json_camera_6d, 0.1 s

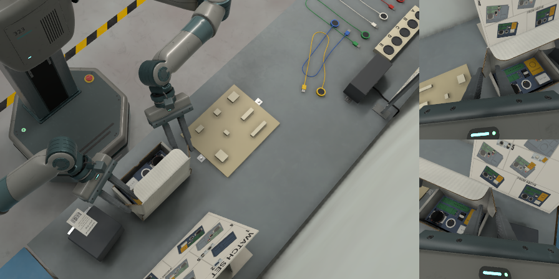R -229 181 1263, 55 56 62, -43 83 -36, 32. L -78 32 1335, 28 83 48, -86 44 -26, 32. Base. Camera 1395, 8 -37 -93
{"right": {"position": [-0.229, 0.181, 1.263], "rotation": [0.716, 0.070, -0.695, -0.433, 0.825, -0.362], "gripper": 0.032}, "left": {"position": [-0.078, 0.032, 1.335], "rotation": [0.428, 0.343, -0.836, -0.859, 0.441, -0.259], "gripper": 0.032}, "base": [0.000, 0.000, 0.000]}

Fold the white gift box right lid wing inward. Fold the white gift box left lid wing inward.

{"right": {"position": [-0.245, 0.186, 1.258], "rotation": [0.766, -0.062, -0.640, -0.229, 0.903, -0.362], "gripper": 0.032}, "left": {"position": [-0.073, 0.017, 1.339], "rotation": [0.290, 0.394, -0.872, -0.947, 0.250, -0.202], "gripper": 0.032}, "base": [0.000, 0.000, 0.000]}
